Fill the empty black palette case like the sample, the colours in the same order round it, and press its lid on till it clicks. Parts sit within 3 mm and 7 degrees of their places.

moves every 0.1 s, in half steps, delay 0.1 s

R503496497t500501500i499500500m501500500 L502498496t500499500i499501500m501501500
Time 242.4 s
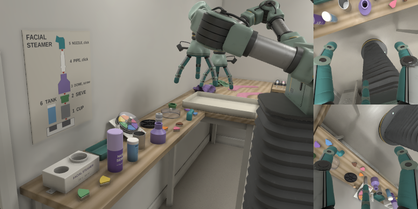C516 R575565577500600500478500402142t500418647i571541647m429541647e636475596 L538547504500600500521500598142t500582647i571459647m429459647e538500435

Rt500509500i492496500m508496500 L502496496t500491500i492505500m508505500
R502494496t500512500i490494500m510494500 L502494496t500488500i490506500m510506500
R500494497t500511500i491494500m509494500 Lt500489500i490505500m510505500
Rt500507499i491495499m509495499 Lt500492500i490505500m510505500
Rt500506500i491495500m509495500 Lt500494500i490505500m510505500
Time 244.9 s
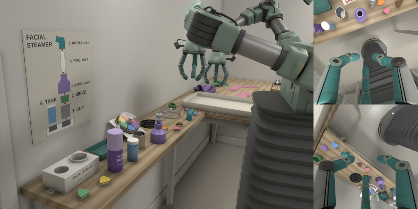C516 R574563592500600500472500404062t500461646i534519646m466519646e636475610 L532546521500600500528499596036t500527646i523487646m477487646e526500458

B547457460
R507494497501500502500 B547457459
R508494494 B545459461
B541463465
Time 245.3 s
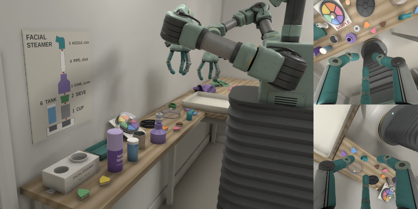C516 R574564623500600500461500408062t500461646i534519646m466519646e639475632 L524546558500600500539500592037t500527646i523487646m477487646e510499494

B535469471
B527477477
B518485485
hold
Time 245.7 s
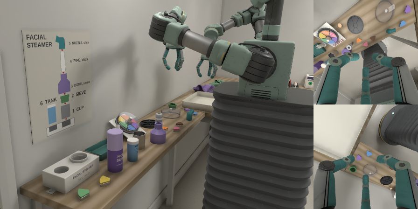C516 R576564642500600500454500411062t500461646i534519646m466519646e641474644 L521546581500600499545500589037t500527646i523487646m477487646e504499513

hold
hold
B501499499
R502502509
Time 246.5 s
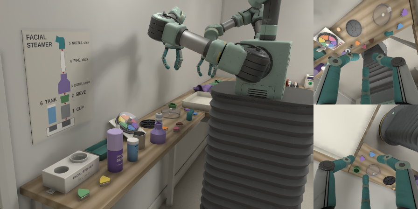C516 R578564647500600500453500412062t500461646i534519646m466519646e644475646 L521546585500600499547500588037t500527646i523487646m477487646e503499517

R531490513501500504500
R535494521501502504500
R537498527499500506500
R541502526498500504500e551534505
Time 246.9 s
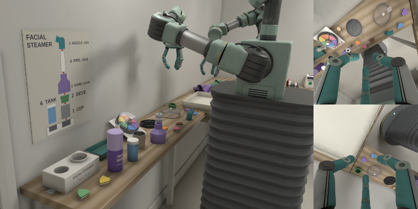C516 R584563650497600500453499412062t500461646i534519646m466519646e652478646 L521546583500600500547500588037t500527646i523487646m477487646e503499517

R543504522497498505500e555542507
R542506517497496505500e555546507
R541512513497494505500e553548506
R539518510495492507500e549556507
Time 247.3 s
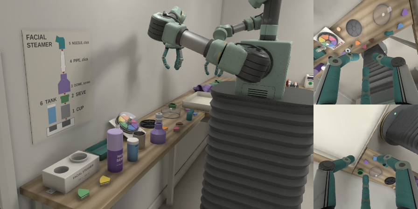C516 R591564654493600498454495411062t500461646i534519646m466519646e664487647 L521546584500600500547500588037t500527646i523487646m477487646e503499517

R535524505492490506500e546564509
R527528501492488506500e540570511
R522534495492484506500e531576513
R512538490491480508500e524584517
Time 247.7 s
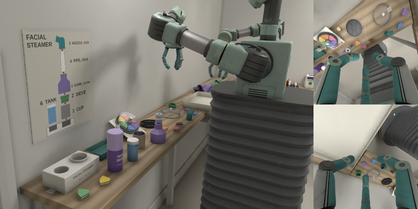C516 R596568656489599493460489409062t500461646i534519646m466519646e671496648 L521546584500600500547500588037t500527646i523487646m477487646e503499517

R502538483492476509500e517584517
R491538479492472509500e502588522
R482538474492470509500e490588523
R472536471493466508500e477584526
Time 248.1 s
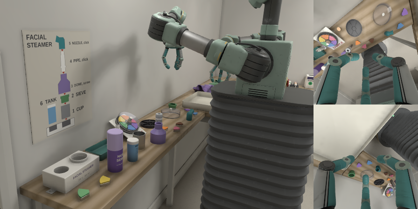C516 R597576653485598485474482405062t500461646i534519646m466519646e675510650 L521546584500600500547500588037t500527646i523487646m477487646e503499517

R464532468495462507500e464578529
R457526465498460507500e453570528
R452520466498458507500e446564528
R450514466501458507500e439552526 Le503500503
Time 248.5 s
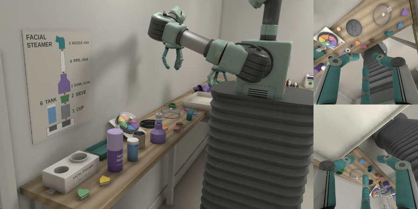C516 R591582648485596478498478403062t500461646i534519646m466519646e670524655 L521546584500600500547500588037t500527646i523487646m477487646e503500517

R448508467504456505500e434542527
R445502467507454505500e426530526
R444494468509454505500e419518524
R449490472511458504500e425510519
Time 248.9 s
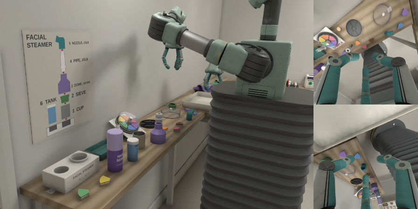C516 R581585642488596476526479406062t500461646i534519646m466519646e658532659 L521546584500600500547500588037t500527646i523487646m477487646e503499517

R454486475514458502500e424498517
R457484478514460499500e429488516
R461482483514464499500e430482512
R465480485514466499500e438482509
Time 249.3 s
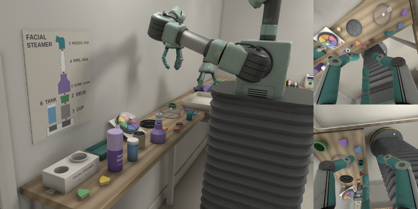C516 R571583638494598481553488416062t500461646i534519646m466519646e642531663 L521546584500600500547500588037t500527646i523487646m477487646e503500517

R470478488516468500500e444478507
R474476490517472499500e447478504
R477478493516476497500e452476500
R479478493513480497500e456472499
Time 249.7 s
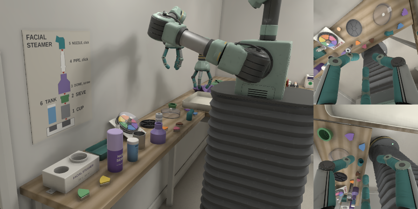C516 R565580636497600491569495428062t500461646i534519646m466519646e632527664 L521546584500600500547500588037t500527646i523487646m477487646e503499517

R483480495512482498500
R487484497512486498500
R492486496509488498500
R496488498506492498500
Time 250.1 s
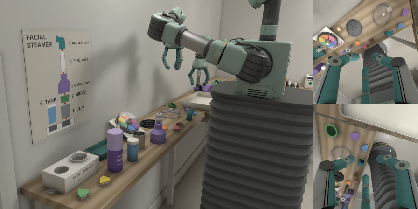C516 R563577636499600497576499435062t500461646i534519646m466519646e628524664 L521546584500600500547500588037t500527646i523487646m477487646e503499517

R497492497
hold
hold
R500496497501500502500
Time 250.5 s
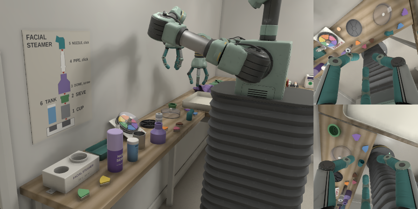C516 R562576636500600500578499437062t500461646i534519646m466519646e626522663 L521546584500600500547500588037t500527646i523487646m477487646e503499517

hold
hold
L496498495500494500500
L491498495500486500500t500497499i496502499m504502499
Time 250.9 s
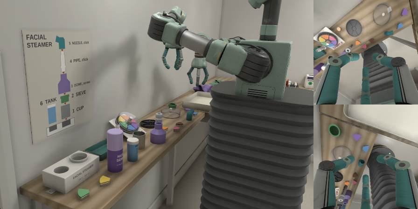C516 R562576636500600500578500438062t500461646i534519646m466519646e626522663 L521546584500600500547500588037t500527646i523487646m477487646e503499517

L474498493500464500500t500499500i499501500m501501500
L457500491500442500500t500496499i495503498m505503498
L440506486501422502500t500501501i501499501m499499501
L433520484503410500500t500497499i496502499m504502499
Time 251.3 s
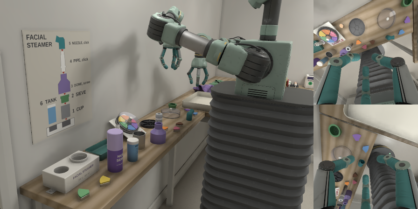C516 R562576636500600500578500437062t500461646i534519646m466519646e626522663 L517546583500600500528500596032t500524646i521488646m479488646e502500516

L428550484507402502500t500501501i502499501m498499501e470562475
L428584484511400504500e465590472
L427610482516400510500e463612460
L428624484520400515500
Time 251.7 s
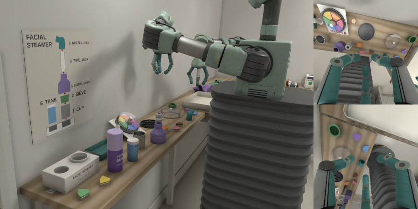C516 R562576636500600500578500437062t500461646i534519646m466519646e626522663 L504554581498600503469497595032t500524647i520488646m480488646e497510510

L429628485519400521500
R503496497 L432628485516400523500e492592481
L432628485510402522500e500562497
L433628487508404519500e507538518
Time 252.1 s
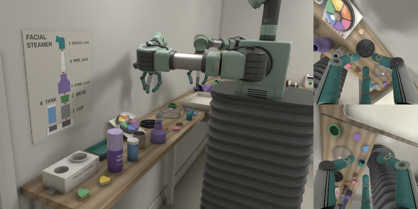C516 R562575636500600500578500437062t500461646i534519646m466519646e627522663 L488581578481598508416479550033t500525647i521488646m479488646e492532504

L437630489503414513500e513538528
L447622491503428507500e516542536
L467602494503454503500
L485578494501476502500
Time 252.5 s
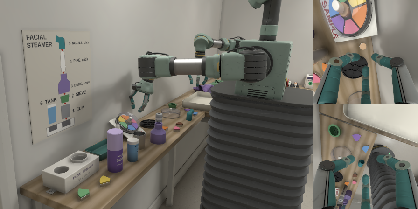C516 R562576637500600500578500437062t500461646i534519646m466519646e627523663 L477602577472596498404472506033t500525647i521488646m479488646e494537508

L496544495
L500518497500496500500
hold
hold
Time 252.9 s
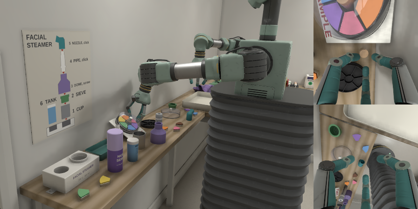C516 R562576636500600500578500437062t500461646i534519646m466519646e626522663 L475613576472596495404472495033t500525647i521488646m479488646e496543510

L500496497
R500498497
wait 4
L502496496
hold
hold
hold
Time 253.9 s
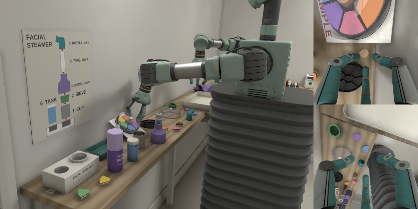C516 R562576636500600500578500437062t500461646i534519646m466519646e626522663 L475613576472596495404472495033t500525647i521488646m479488646e496543510

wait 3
L501498492
L502498486
L501502482
L499506480
L496514485
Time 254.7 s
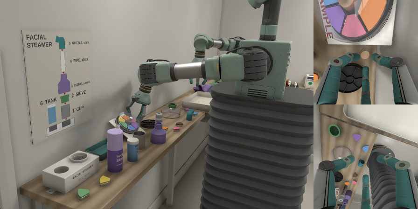C516 R562576636500600500578500437062t500461646i534519646m466519646e626522663 L475614574472596495404472495033t500525647i521488646m479488646e495543507

L495520491
L495524497
L495522497
L495516497
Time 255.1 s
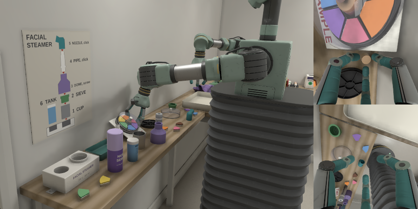C516 R562576636500600500578500437062t500461646i534519646m466519646e626522663 L474617573472596495404472495033t500525647i521488646m479488646e495546507

L497508497
L500504497
hold
hold
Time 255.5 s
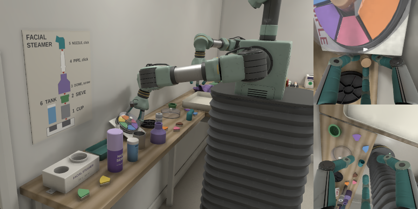C516 R562576636500600500578500437062t500461646i534519646m466519646e626522663 L473620573472596495404472495033t500525647i521488646m479488646e496547507

hold
Lt500495500i497502501m503502501
hold
Lt500494500i496502500m504502500
Lt500494500i495503500m505503500
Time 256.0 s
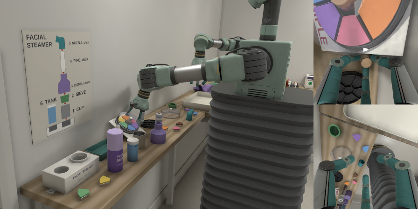C516 R562576636500600500578500437062t500461646i534519646m466519646e626522663 L473620573472596495404472495028t500521647i520489647m480489647e496547507

Lt500494500i495503500m505503500
Lt500498499i497501499m503501499
Lt500495497i493504496m507504496
Lt500493496i491505495m509505495
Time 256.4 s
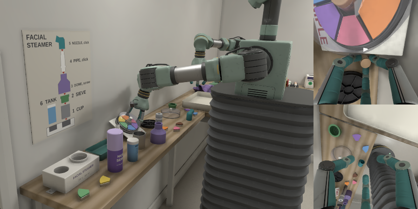C516 R562576636500600500578500437062t500461646i534519646m466519646e626522663 L473620573472596495404472495023t500518648i518490648m483490648e496547507

Lt500494497
hold
hold
L500484497
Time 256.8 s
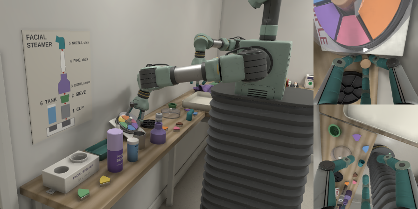C516 R562576636500600500578500437062t500461646i534519646m466519646e626522663 L473620573472596495404472495021t500517646i517490647m483490647e496547507

L503470497500502500500
L517456505500508500500
L536452512500518500500
L567466526500532500500
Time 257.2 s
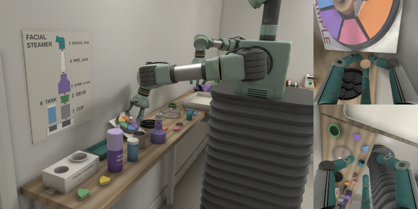C516 R562576636500600500578500437062t500461646i534519646m466519646e626522663 L475615573472596496404472497021t500517646i517490647m483490647e495543507

L594482537500546500500
L617496547500556500500
L625496551500562500500
L628496554500562500500
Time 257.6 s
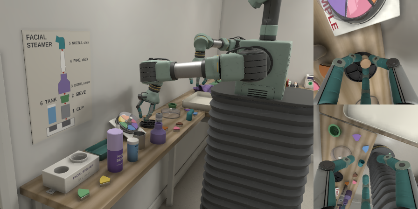C516 R562576636500600500578500437062t500461646i534519646m466519646e627522663 L489612580472596503406472521021t500517646i517490647m483490647e496542510

L623498550502560499500
L606500543502552499500
L585506532502542499500
L555520520500528500500
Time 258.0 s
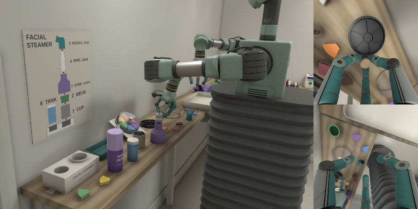C516 R562576636500600500578500437062t500461646i534519646m466519646e626522663 L514612591475596514423472557021t500517646i517490647m483490647e501542520

L528534509
L508530501
L503516497
L502502499502500499500
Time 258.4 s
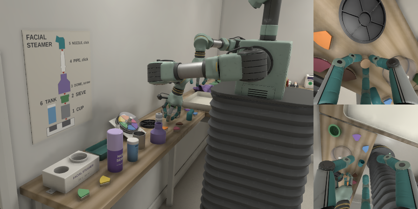C516 R562576636500600500578500437062t500461646i534519646m466519646e626522663 L519617593476596516429472564021t500517646i517490647m483490647e502545522

hold
L500498497
hold
hold
L500500497498500501500
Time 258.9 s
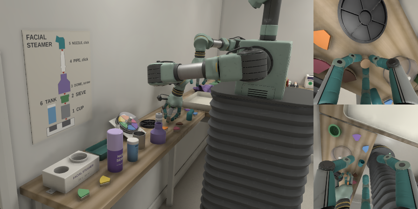C516 R562576636500600500578500437062t500461646i534519646m466519646e626522663 L519618593477596516428472564021t500517646i517490647m483490647e502546522

L502504499496500501500
L502506499494500502500
L502506499494498502500
L500504497494498502500
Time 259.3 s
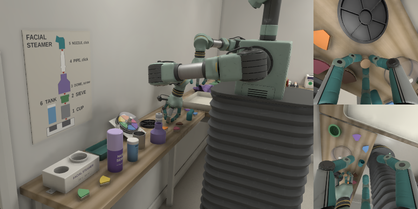C516 R562576636500600500578500437062t500461646i534519646m466519646e626522663 L519619594476596514429473565021t500517646i517490647m483490647e503546523

L500502497493498501500
hold
hold
hold
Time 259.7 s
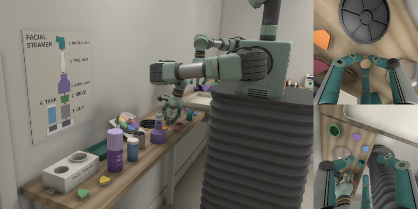C516 R562576636500600500578500437062t500461646i534519646m466519646e626522663 L519620593476596510428475565021t500517646i517490647m483490647e505546526

Lt500498499i496502498m504502498
Lt500499500i499500500m501500500
Lt500501500i501499500m499499500
Lt500503500i502499500m498499500
Lt500504500i503498500m497498500
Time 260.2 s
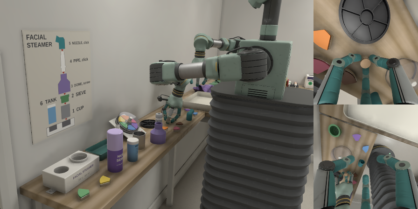C516 R562576636500600500578500437062t500461646i534519646m466519646e626522663 L519620593476596510428475565025t500519647i519489647m482489647e505546526

Lt500508500i506496500m493496500
Lt500510500i508496500m492495500
Lt500508500
hold
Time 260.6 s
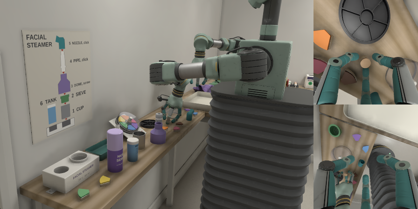C516 R562576636500600500578500437062t500461646i534519646m466519646e626522663 L519620593476596510428475565043t500529647i526485647m474485647e505546526

hold
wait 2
L500492497
L500482497
L499456496
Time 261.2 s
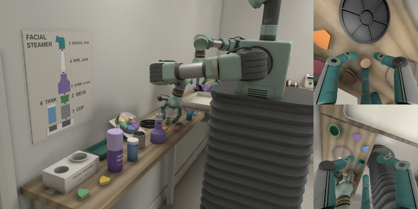C516 R562576636500600500578500437062t500461646i534519646m466519646e626522663 L519620593476597510428475565046t500531647i527485647m473484647e505546526

L499422493
L491392476500496500500
L481376451499490498500
L466370420495484491500
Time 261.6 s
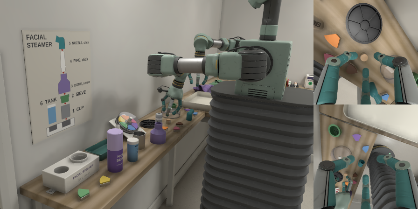C516 R562576637500600500578500437062t500461646i534519646m466519646e626522663 L517602590476597509426475563046t500531647i527485647m473484647e501533522

L453370394492480481500
L444384376492478471500
L440410368491476466500
L441442366493476469500e465488361
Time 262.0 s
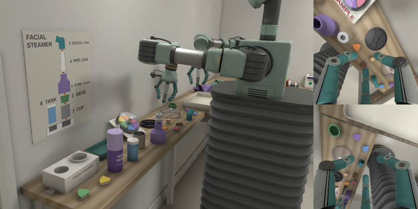C516 R562576636500600500578500437062t500461646i534519646m466519646e626522663 L510583572487599504417487555046t500531647i527485647m473484647e494522507

L441470366495476478500
L441490366497476487500
L443498366498474494500
L443498366499474498500
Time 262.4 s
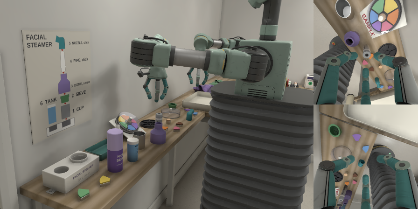C516 R562576636500600500578500437062t500461646i534519646m466519646e627522663 L497578544500600500408500539046t500531647i527485647m473484647e488521474

L443498366498474501500
L442498367498474501500
L443498366500474500500
L443498366500476500500
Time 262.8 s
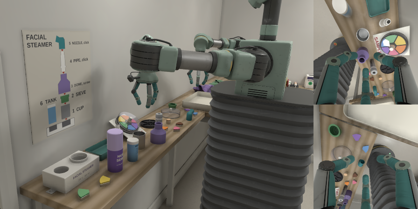C516 R562576636500600500578500437062t500461646i534519646m466519646e627522663 L487578520500600500403500523046t500531647i527485647m473484647e493521449

L443498366500476500500
L443498369498474501500
L443498369498474501500
L443498369498474501500
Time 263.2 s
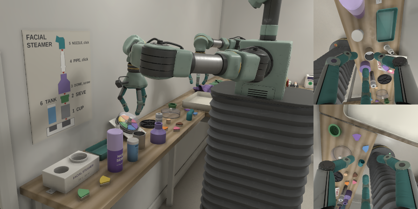C516 R562576636500600500578500437062t500461646i534519646m466519646e626522663 L476578495500600500400500507046t500531647i527485647m473484647e502522429

L443498369500474500500
L443496369500474500500
L445496367498476501500
L445498367498476501500
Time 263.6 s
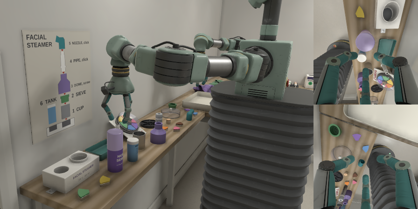C516 R562576636500600500578500437062t500461646i534519646m466519646e626522663 L465578470500600501400500491046t500531647i527485647m473484647e511523416

L446502369498474501500
L444520370498474501500
L444546370498474501500
L445578375500476500500
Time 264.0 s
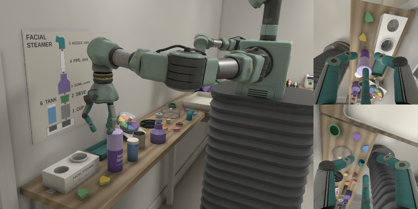C516 R562576636500600500578500437062t500461646i534519646m466519646e626522663 L456580449500600500403500477046t500531647i527485647m473484647e515524411

L450602381500478500500
L461618403498482501500
L473622434498488501500
L485610466498492501500
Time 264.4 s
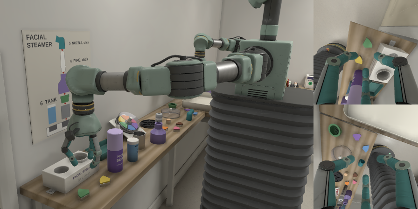C516 R561576636500600500578500437062t500461646i534519646m466519646e626522663 L447602427501600500407501463046t500531647i527485647m473484647e515531412

L496588488
L502558499e485516517
L503528503
L501506502500500503500
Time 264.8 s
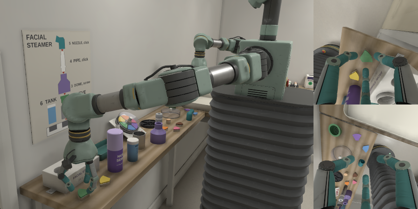C516 R561576636500600500578500437062t500461646i534519646m466519646e626522663 L446615425501600500408501462046t500531647i527485647m473484647e513535415

hold
hold
hold
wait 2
L505496503
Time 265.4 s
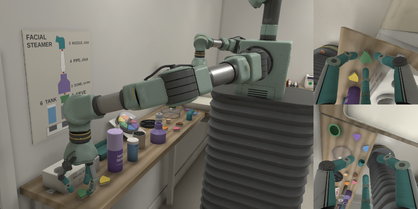C516 R561576636500600500578500437062t500461646i534519646m466519646e626522663 L446616425500600500408500462046t500531647i527485647m473484647e512535415

hold
L505496503
hold
hold
hold
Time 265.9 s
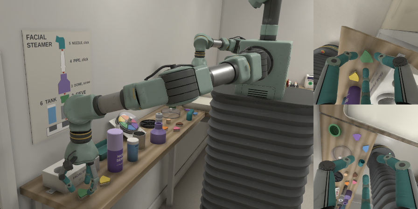C516 R561576636500600500578500437062t500461646i534519646m466519646e626522663 L446616426500600500408500462046t500531647i527485647m473484647e513535415

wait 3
L501512502t500494500i494503500m505503500
L503524503500502500500
L501528504t500494500i494503500m505503500
L501520502t500494500i494503500m505503500
Lt500495500i494503500m505503500
